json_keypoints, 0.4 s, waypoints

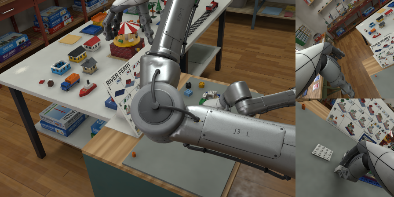R 517 -321 56, 0 0 -100, 98 -20 0, 13, tips 16 33 135, 26 62 136, 7 64 136, -11 43 71. L 675 -5 599, 0 0 -100, -100 0 0, 104, tips 9 10 133, 25 -112 135, 6 -113 135, -11 -113 131. Base. Camera 293 661 957, 37 -71 -60, -90 -42 -6
{"right": {"points": [517.0, -321.3, 175.7, 501.0, -317.9, 55.6, 533.7, -324.8, 55.7], "thumb": [15.7, 33.4, 134.5], "index": [25.7, 62.3, 135.7], "middle": [6.6, 63.9, 135.8], "ring": [-10.7, 43.2, 71.4]}, "left": {"points": [675.1, -4.9, 718.9, 613.0, -4.7, 599.1, 736.7, -4.7, 598.8], "thumb": [8.8, 9.9, 133.1], "index": [24.9, -112.5, 134.8], "middle": [6.5, -112.5, 135.3], "ring": [-11.4, -113.3, 131.3]}, "base": [0.0, 0.0, 0.000]}

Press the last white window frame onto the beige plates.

{"right": {"points": [516.3, -324.5, 191.0, 506.8, -322.5, 70.9, 526.4, -326.6, 71.0], "thumb": [19.0, 63.0, 122.2], "index": [22.5, 47.5, 129.4], "middle": [5.6, 50.8, 128.6], "ring": [-10.7, 43.2, 66.2]}, "left": {"points": [675.0, -4.9, 718.9, 613.0, -4.8, 599.0, 736.7, -4.8, 598.9]}, "base": [0.0, 0.1, 0.001]}
